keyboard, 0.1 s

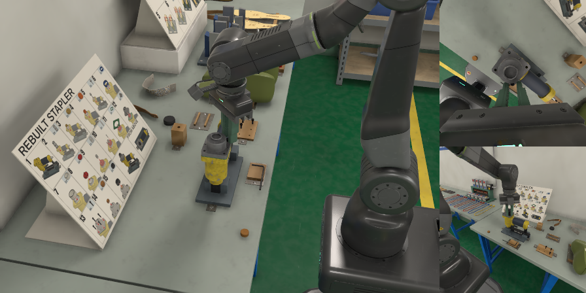R 28 697 920, 0 100 0, -54 0 84, 16. Base. Camera 1673, 0 62 78, 100 -1 0

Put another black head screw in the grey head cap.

> r8 w1 z6
